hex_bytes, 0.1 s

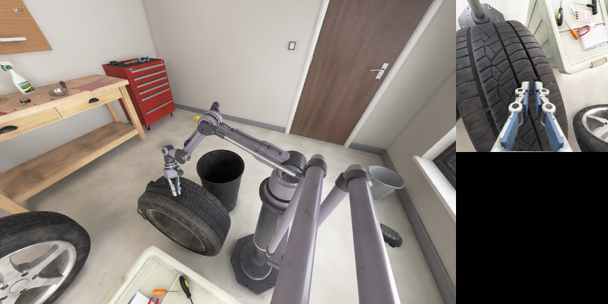R -285 709 500, 10 89 -45, -68 -26 -68, 9. Camera 1396, 0 64 76, 100 0 0

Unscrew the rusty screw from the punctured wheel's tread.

812802803800800800E19
